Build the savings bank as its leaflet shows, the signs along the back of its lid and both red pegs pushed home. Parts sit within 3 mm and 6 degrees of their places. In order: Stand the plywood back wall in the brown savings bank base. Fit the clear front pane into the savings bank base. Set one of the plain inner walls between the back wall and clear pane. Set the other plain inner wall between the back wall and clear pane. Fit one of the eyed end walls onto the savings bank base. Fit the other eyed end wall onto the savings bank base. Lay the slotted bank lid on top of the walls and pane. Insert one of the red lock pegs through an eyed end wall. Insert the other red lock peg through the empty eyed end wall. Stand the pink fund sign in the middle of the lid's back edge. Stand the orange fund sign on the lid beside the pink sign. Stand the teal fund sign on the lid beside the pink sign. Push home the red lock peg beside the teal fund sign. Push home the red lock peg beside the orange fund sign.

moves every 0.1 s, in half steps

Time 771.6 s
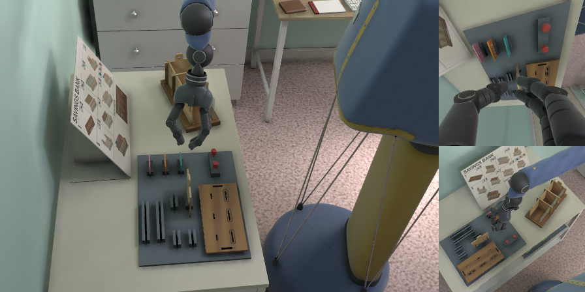C546 R496780521491591460599504487014t500481676i515517678m485518678e506689662

R512508406508470491500
R508506417506470490500
R506506430502474492500
R506504453502482495500
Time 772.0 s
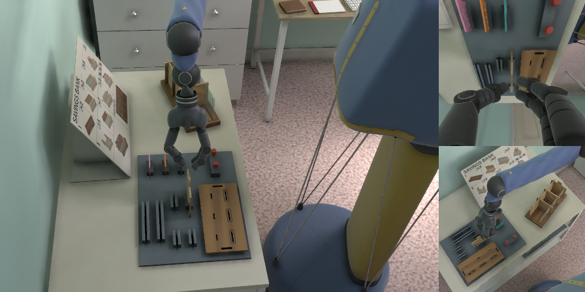C546 R498783503506593464600496508014t500481676i515517678m485518678e501688641

R505502472501490497500
R503502485
R504500491500498500500
R502498495
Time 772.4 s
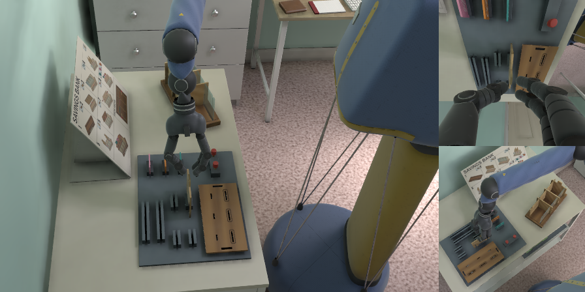C546 R498783499510593465599495514014t500481676i515517678m485518678e500688635

hold
hold
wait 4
R502500499
hold
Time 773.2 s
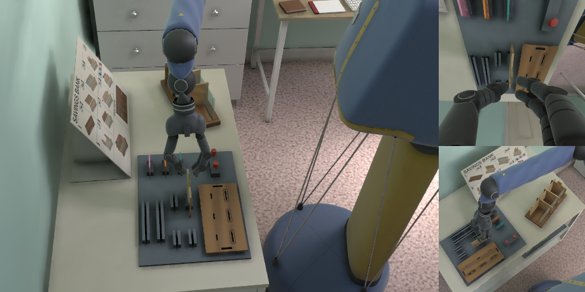C546 R498783499510593465599495514014t500481676i515517678m485518678e500688635

hold
hold
R503512498
R503526498
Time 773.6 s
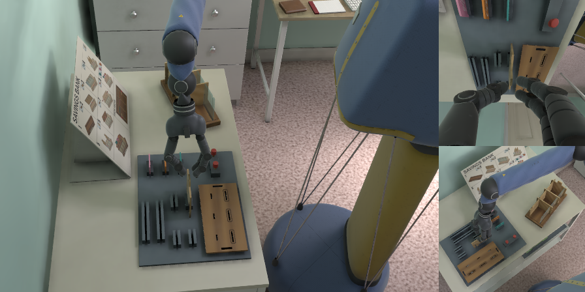C546 R498786499510593465599495514014t500481676i515517678m485518678e500689635

R503534498
R502536499
R503538498
R503534498
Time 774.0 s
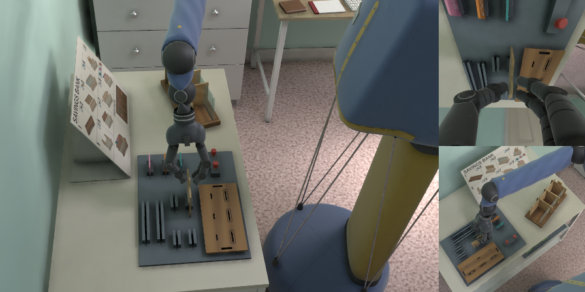C546 R498794499510593465599495514014t500481676i515517678m485518678e501695635

R501526497
R501520497
R502510499
hold
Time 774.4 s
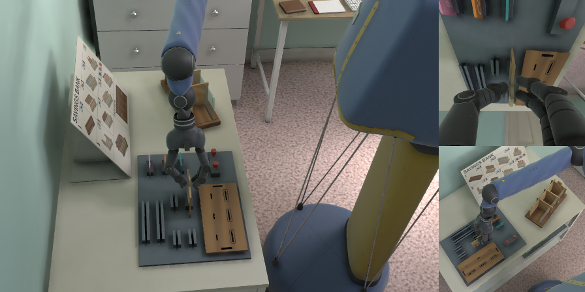C546 R498797499510593465599495514014t500481676i515517678m485518678e501698635

hold
Rt500503500i500496500m500496500
Rt500504500m500495500
Ri500496500m500495500
Rt500504500i500495500m500495500
